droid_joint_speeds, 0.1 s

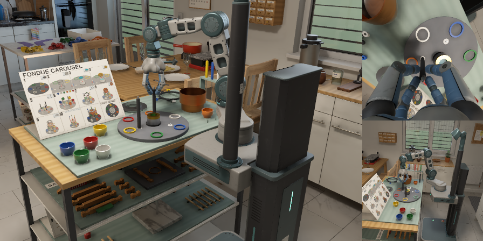R joints 38 -65 10 99 0 71 -71, 515 61 165, 0 0 -100, -13 99 0, 24, tips 0 -21 157, 21 0 158, 0 21 158, -21 0 157. Torso joints 588. Base. Camera -762 990 673, 70 -60 -39, -65 -76 1

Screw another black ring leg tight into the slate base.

[0.09, -0.09, 0.03, -0.03, -0.05, 0.00, -2.16, 0.91, 0.000, 0.000, 0.000, 0.000, 0.000, 0.000, 0.000, 0.000, 0.000, 0.000, 0.000, 0.000, 0.000, 0.000, 0.000, 0.00]
